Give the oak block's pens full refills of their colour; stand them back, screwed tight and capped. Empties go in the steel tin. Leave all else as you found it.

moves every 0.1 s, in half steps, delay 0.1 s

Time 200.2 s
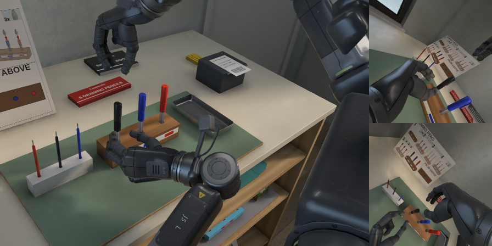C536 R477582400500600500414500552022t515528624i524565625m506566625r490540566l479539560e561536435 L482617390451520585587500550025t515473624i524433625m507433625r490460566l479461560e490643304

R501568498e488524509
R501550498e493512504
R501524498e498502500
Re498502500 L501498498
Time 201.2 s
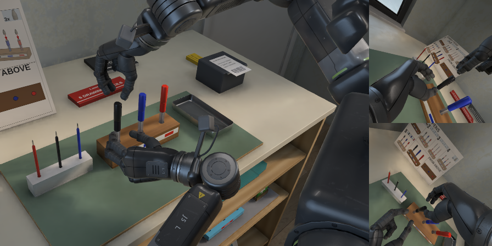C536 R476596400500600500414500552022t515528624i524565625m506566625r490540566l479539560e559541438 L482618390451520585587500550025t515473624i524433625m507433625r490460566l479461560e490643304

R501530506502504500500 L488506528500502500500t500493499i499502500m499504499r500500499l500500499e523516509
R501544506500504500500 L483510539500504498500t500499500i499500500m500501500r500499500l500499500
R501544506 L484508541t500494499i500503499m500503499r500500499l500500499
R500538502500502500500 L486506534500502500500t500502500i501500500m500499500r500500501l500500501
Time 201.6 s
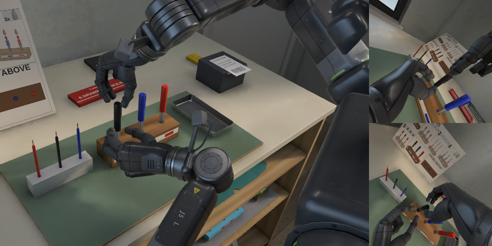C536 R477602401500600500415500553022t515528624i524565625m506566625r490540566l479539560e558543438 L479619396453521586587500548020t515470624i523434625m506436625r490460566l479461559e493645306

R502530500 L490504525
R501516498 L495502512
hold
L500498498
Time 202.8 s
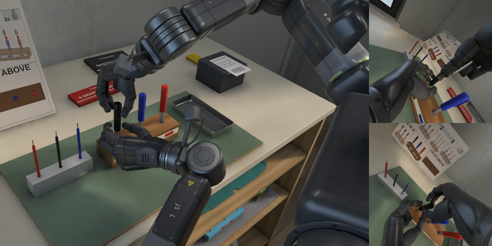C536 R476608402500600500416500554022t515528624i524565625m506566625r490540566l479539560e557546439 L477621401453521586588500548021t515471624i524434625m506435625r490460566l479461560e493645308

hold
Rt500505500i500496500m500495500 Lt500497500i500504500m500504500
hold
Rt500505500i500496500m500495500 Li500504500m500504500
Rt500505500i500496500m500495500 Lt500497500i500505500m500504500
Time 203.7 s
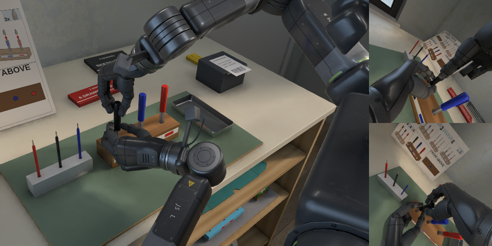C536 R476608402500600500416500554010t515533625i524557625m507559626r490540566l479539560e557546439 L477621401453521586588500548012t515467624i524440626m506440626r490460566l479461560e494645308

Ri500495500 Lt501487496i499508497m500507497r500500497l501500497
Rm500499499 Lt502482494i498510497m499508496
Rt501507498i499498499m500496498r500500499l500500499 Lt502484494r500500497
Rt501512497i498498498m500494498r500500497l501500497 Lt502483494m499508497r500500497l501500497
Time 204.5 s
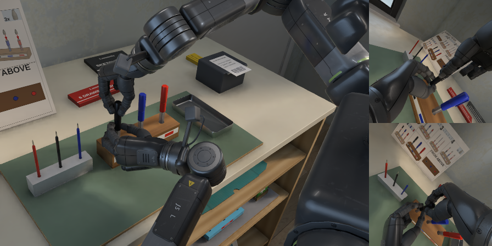C536 R476608402500600500416500554006t515535624i523553624m506559625r490540563l479539557e557546439 L477621401453521586588500548009t515465624i524441626m506442625r491460561l480461555e494645308

Rr500500497 Lr500499497l500500498
Rt500512496m500492497r500500497l500500498
R501490498l500500498
R501480498t500513496i499495499r500501497l500501498 Lr499499499l500499499
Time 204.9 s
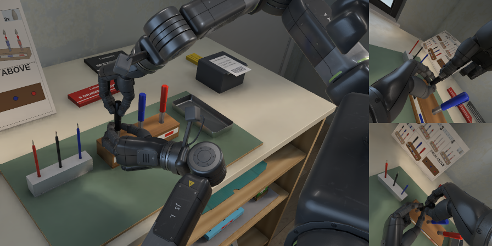C536 R476608402500600500416500554005t515535624i523553624m506559625r490540559l479539554e557546439 L477621401453521586588500548009t515465624i524441626m506442625r491459558l479461553e494645308

R501468498m499491496
R500456500500498500500t500515495i499494498m499490495l500501499
R500448506500488500500t500511496i499497499m499489495r499501499l500501499 Lt501484494r500499499l500499499
R498442515500472500500t500512496i499497499m500488495e530490513 L500498500
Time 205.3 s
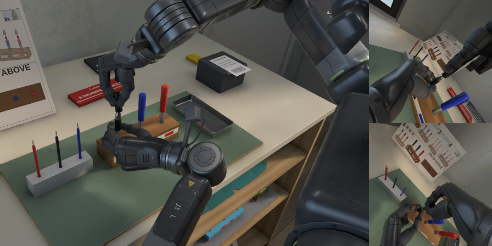C536 R476601402500600500415500553001t516538623i523550624m506559626r490541557l479540552e558544439 L477621401453521586588500548009t515466624i524442625m506442625r490459557l479460552e494645308

R495460528500448500500t499510497i500499500m500489495r500501499l500501499
R489482540500426500500t499508497m500490495r500501499
R487500547500416500500t499510497m499489495
R487500547500412500500t499513495m499487494r500502499
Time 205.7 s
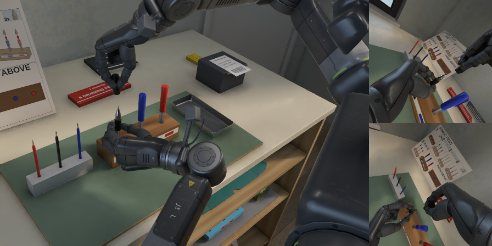C536 R474595408501600500401501515002t515537624i523549624m506559626r490542556l478541551e565547445 L477621401453521586588500548009t515465624i524442625m506442625r490458556l478459551e494645308

R488500544500414500500t500516494i499498499
R488502544500416500500e484572517
R491528537500426502500t499515494m499486493
R493562529500440502500i500499500
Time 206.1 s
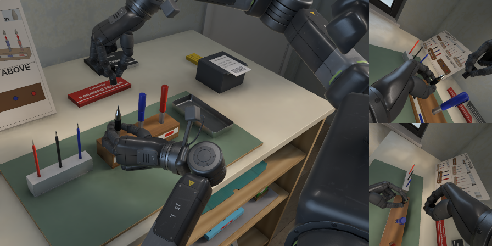C536 R472596418501600500409501458002t515537624i523549624m506559626r490543556l478541551e566561451 L477621401453521586588500548009t515465624i524442625m506442625r490458556l478459551e493645308

R496588516500464500500
R499602504
R502604500t498512496i500499499m501486493e504548507
R501602498t497508498i500501500m501488494e505542505
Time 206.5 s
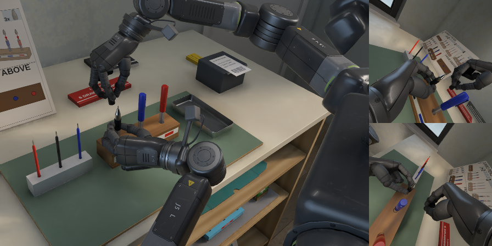C536 R471614421501600500420500439001t516538623i523549624m505559626r490543556l478541551e563574452 L477621401453521586588500548009t515466624i524442625m506442625r490458556l478459551e493645308

R501586498t497508497e505536503
R501570498t497510497i500502501
R502546500
R501528498
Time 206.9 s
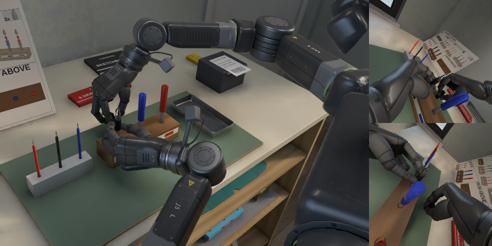C536 R471631421501600500420500440004t515536624i523550625m506559626r490543556l478541551e564582453 L477621401453521586588500548009t515465624i524442625m506442625r490458556l478459551e494644308

R501512498
hold
R500502498t498514495i500499499
Rt499516494i500498499m500488494
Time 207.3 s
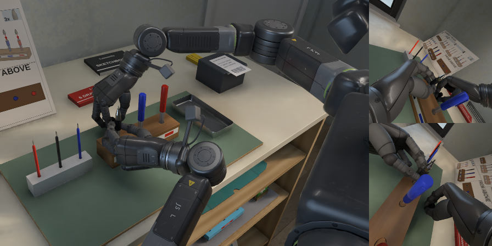C536 R471634421500600500420500440004t514535624i523551625m506558625r490543556l478541551e564584453 L477621401453521586588500548009t515465624i524441625m506442625r490458556l478459551e494644308

Rt499517493m499487494
hold
hold
Rm500486493
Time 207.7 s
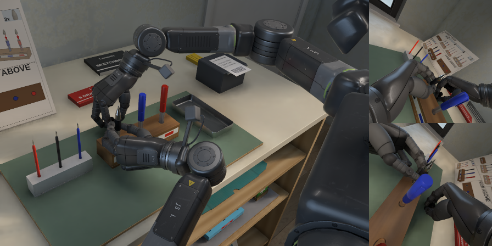C536 R471634421500600500420500440002t515537624i523550624m505559626r490543556l478541551e564584453 L477621401453521586588500548009t515465624i524442625m506442625r490458556l478459551e494644308

hold
Lt501490497i499506498m500504498r500499500
Rt498515495m500487494 Lt500498500i500501500m500501500r500499500
Lt500501500i500499500m500499500r500501500
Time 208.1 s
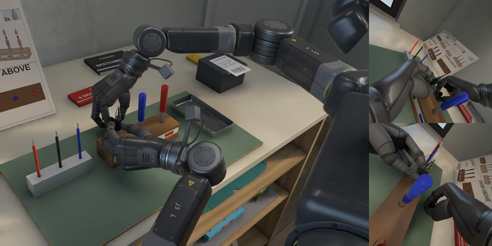C536 R471634421500600500420500440002t515537623i523550624m506559626r490543556l478541551e564584453 L477621401453521586588500548009t515466624i524441626m506442625r490458556l478459551e494644308

Lt500501500i500498500m500499500r500501500
Lt500502500i500498500m500498500
Lt500502500i500498500m500497500
Rt497516494i500501500m499486493 Li500498500
Li500498500m500498500r500500501l500500501
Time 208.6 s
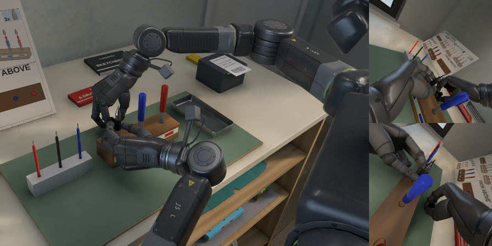C536 R471634421500600500420500440003t515536624i523549624m506559626r490543556l478541551e564584453 L477621401453521586588500548014t515468624i524439626m506439625r490458556l478459551e494644308

L500498500i500498500m500498500r500500503l500501503
Lr500501503
Lr500501507l501501505
Lm501500500
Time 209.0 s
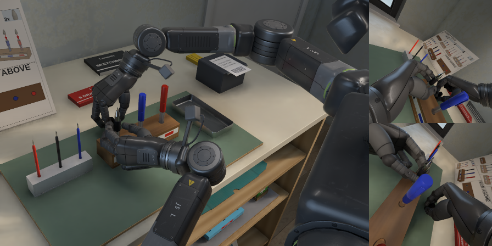C536 R471634421500600500420500440003t515536624i523550624m506558625r490543556l478541551e564584453 L477621401453521586588500548018t514469624i524436626m506437625r490459559l478460553e494644308

Lt500501500l500500503
Lt501500500i499503499m500501500r500500503l500501503
Lt501496500i499507499m500505500
Li500506500
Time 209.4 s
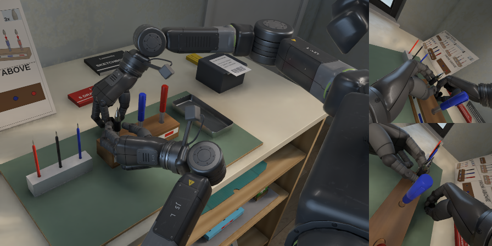C536 R471634421500600500420500440003t515536624i523550624m506558625r490543556l478541551e564584453 L477621401453521586588500548018t515470624i524437626m506437625r490460565l478461558e494644308

Lm500505500
Lt500502500i500505500
Li500506500m500500499
Lt500497499i499502499m500502499
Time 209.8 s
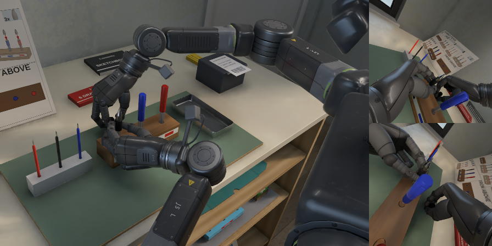C536 R471634421500600500420500440003t515536624i523550624m506558625r490543556l478541551e564584453 L477621401453521586588500548011t515468624i524442626m506441626r491460566l479461559e494644308

Lt501489498i498504498m500505498r500500498l500499499
Lt501483495i498507496m499508497r500500497l501500497
Lt502482494i498509496m499509496l501499497
Li498510496m499509496r500500497
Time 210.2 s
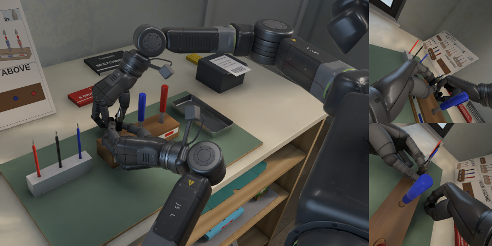C536 R471634421500600500420500440003t515536624i523550624m506558625r490543556l478541551e564584453 L477621401453521586588500548008t515466624i523444625m506442625r491460564l479461558e494644308

Li498509497m500509496r499500497l501500498
Lt501484495l500500498
Lr500500497l500500498
hold
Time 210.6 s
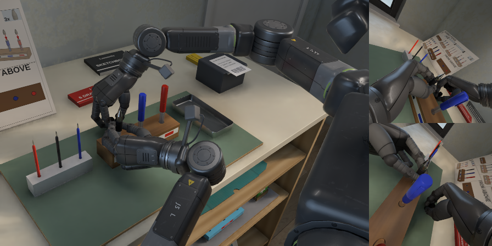C536 R471634421500600500420500440003t515536624i523550624m506558625r490543556l478541551e564584453 L477621401453521586588500548007t515465624i523444625m506443625r490460561l479461555e494644309

Lr500499497l500499498
Lt501490497i499505498m499505498r500500499l500500499
Rt496516494 Lt500498500i500501500m500501500r500500501l500500501
L501498496500500502500t500501500i500499500m500499500
Lt500501500i500499500m500499500
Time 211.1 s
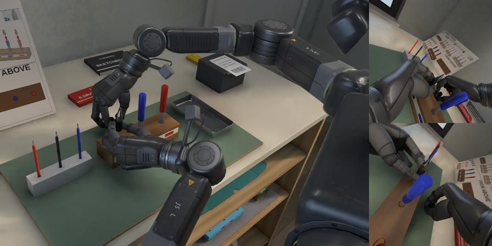C536 R471634421500600500420500440003t515536624i523550624m506558625r490543556l478541551e564584453 L477621401453521586588500548008t515466624i523444625m506442625r490460559l479460553e494644308

L500498498500500500500t500502499i500498499m500498499
Li500498500m500498500
L501496496t500503500i500496500m500496500
L502496493i500496500r500500501l500500501
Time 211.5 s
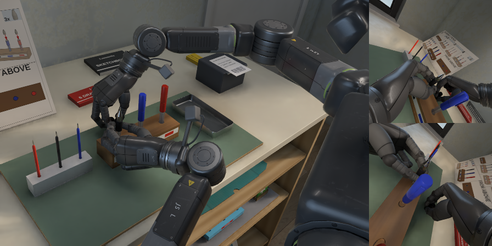C536 R471634421500600500420500440003t514536624i523550624m506559625r490543556l478541551e564584453 L477621401453521586588500548013t515469624i523442625m506440625r490460560l479460554e494644308

L502498493t500501500i500496500r500500502l501501502
Lr500501503l501501503
L501498498r500500502
Lr500500502l500500502
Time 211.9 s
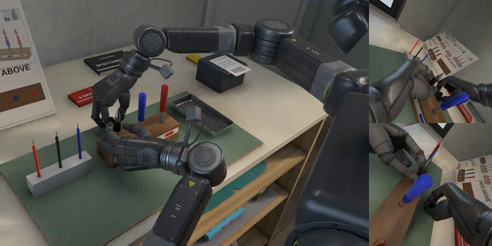C536 R471634421500600500420500440003t514536624i523550624m506559625r490543556l478541551e564584453 L478621400453521586588500548018t515470624i523437625m506437625r491460562l479461556e494645308

Lt500500501r500500502l500500502
Li500502500m500501500r499500503l500500502
Lt500496500i500505500m500505500
Lt500494500
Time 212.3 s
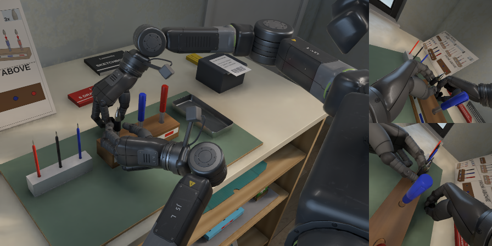C536 R471634421500600500420500440003t514536624i523550624m506559625r490543556l478541551e564584453 L478620400453521586588500548018t515470625i524437625m506437625r490460565l479461559e494645308

Li500505500m500505500
Lt500499500i500502500m500501500
Lt501494498i499504499m500503499r500500499
Lt501486495i499507497m499506497r500500497l500500498
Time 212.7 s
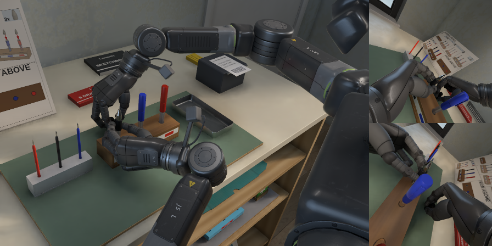C536 R471634421500600500420500440003t514536624i523550624m506559625r490543556l478541551e564584453 L478620400453521586588500548012t515468625i524441626m506440626r490460566l479461559e494645308

Lt502481493i498509496m499509496l501500497
Lr500500497
Rm499485492 Lt502482494i498510497m500509496r500500497l501499497
hold
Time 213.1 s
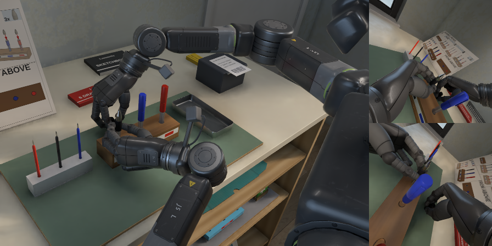C536 R471634421500600500420500440003t514536624i523550624m506559625r490543556l478541551e564584453 L478620400453521586588500548009t515465624i523441625m506441625r490460563l479461557e494645308

Lr500500497l500500498
Rt498515494i498494498m501486493 Lr500499497l500500498
hold
Rt499510497i499497499m501492496 Lr500499498l500499498
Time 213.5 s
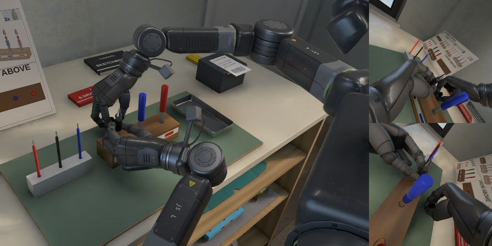C536 R471634421500600500420500440002t514536624i522548623m505558625r490543556l478541551e564584453 L478620400453521586588500548009t515466624i523442626m506442625r490460559l479460554e494645308

Rt500502500i501502501m499498500
Rt501500500i501504501m499501500 Lr500499498l500499498
Rt500499500i501505501m499501500
Rt500499499i501505500m499502499
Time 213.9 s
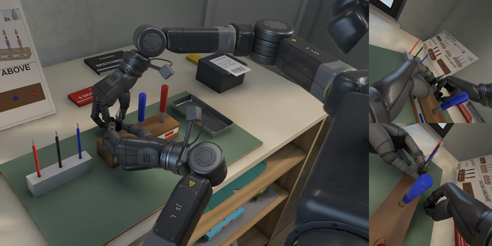C536 R471634421500600500420500440005t514534624i523550624m505560625r490543556l478541551e564584453 L478620401453521586588500548009t515466624i523442626m506442625r490459557l478459552e494645308

Rt500498500i501504500m499502500 Lr500498499l500499499
R501490498t500493500i501512501m500508500r500498502l500499501
R501472498t500492500i500513501m501508500r500499504l500499503
R501452498500504502500t501495500i500511501m502505500r500498507l501498507
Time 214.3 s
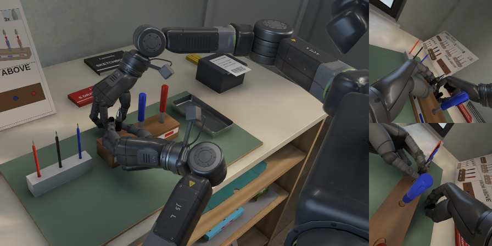C536 R471633421500600500420500440017t514530624i524559625m504565625r490542557l478541551e564584453 L478621401453521586588500548009t515466624i523442626m506442625r490457556l478458551e494645308

R501438496500512500500m502501500
R500426498502528500500r500499503l500500503e509450502
R500410498502554500500i500501500r500500502l500500502
R501400496500574500500r500500502l500500502
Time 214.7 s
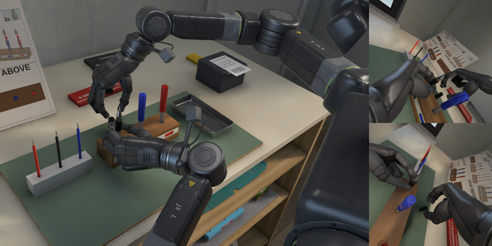C536 R471621421500600501413501451025t515527624i524566625m506568625r490541563l479540557e565577454 L478621401453521586588500548009t515466624i523442626m506442625r490457556l478458551e494645308

R502398491498586499500
R501414487492588494500r500500502e492420477
R501440481485588489500
R504466474478586485500r500499501
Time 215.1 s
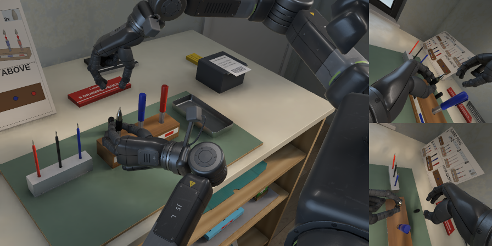C536 R471602420502600496400503508026t515527624i524567625m506568625r490541565l479539559e567561452 L478620401453521586588500548009t515466624i523442626m506442625r490457556l478458551e494645308

R507486469473584482500
R507492469470584481500e463470468
R509496469470584479500e468476471
R510496467470584481500e470480472
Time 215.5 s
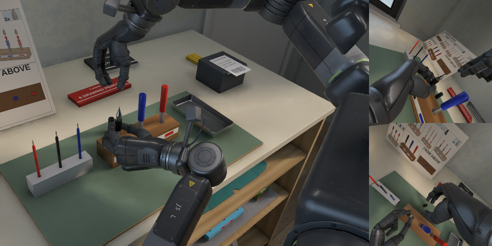C536 R473599413506596474423521560026t515527624i524567625m506568625r490540566l479539559e561554446 L478620401453521586588500548009t515466624i523442626m506442625r490457556l478458551e494645308

R512498466468584481500e473486476
R512498466468584481500e476488477
R512496466468582481500
R514498466470580481500
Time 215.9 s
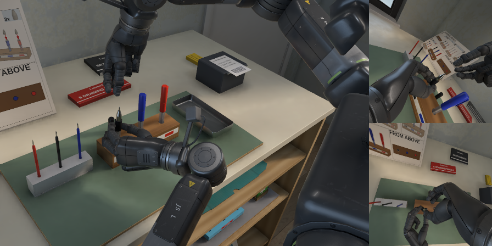C536 R474599406497588452472545585026t515527624i524567625m506568625r490540566l479539559e556550441 L478620400453521586588500548009t515466624i523442626m506442625r490457556l478458551e494645308

R515498467471576483500
R512498472475568484500
R509498477481550488500
R506498484488532493500e497494495
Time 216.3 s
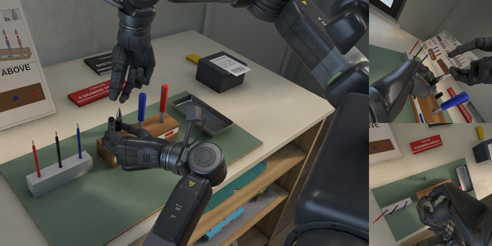C536 R476599400479579442521561576026t515527624i524567625m506568625r490540566l479539559e553550439 L478620400453521586588500548009t515466624i523442626m506442625r490457556l478458551e494645308

R504498493493516496500e497496497
hold
R500498498500500500500
hold
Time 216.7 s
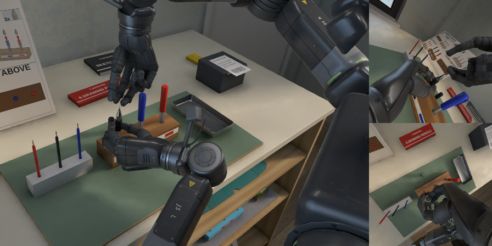C536 R477598399475577441530564571026t515527624i524567625m506568625r490540566l479539559e553550439 L478620400453521586588500548009t515466624i523442626m506442625r490457556l478458551e494645308

Ri500499500m500499500 Lt501483494
R501502498500508500500i500501500m501500500
R501506498500520500500t500506499i499498499m500497499r500500499
R500512498500532500500t500503500i500497500m500497500r499500500
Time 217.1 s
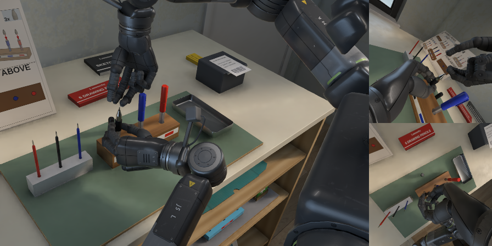C536 R476599399473577442533564570025t515527624i524567625m507567625r490540566l479539559e553550439 L478620400453521586588500548009t515466624i523442626m506442625r490457556l478458551e494645308

R500516498500540502500t500503500i500499500m500498500
R500516498500538500500t500498501i500502501m500500501r500500501
R500512498500530500500t500499500i500501500
R501514498500516500500t501506498i500496499m500497499r500500499l500500499
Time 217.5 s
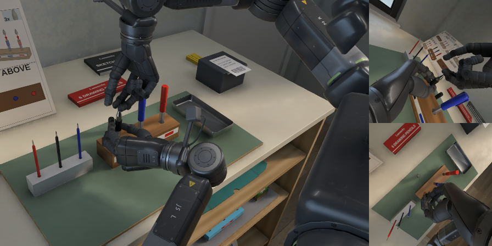C536 R475603399458577452551564558022t515529624i524567625m506565625r490540566l479539559e553550439 L478620400453521586588500548009t515466624i523442626m506442625r490457556l478458551e494645308

R501520498t500501500i500497500m500498500r500501500l501500500
R502522500500502500500t500504499i500499500m500497499r500500499
R501520498t500509498i499497499m500495498r500500498l500500498
R501518498t501515495i499495498m500494497r500500497l500500497
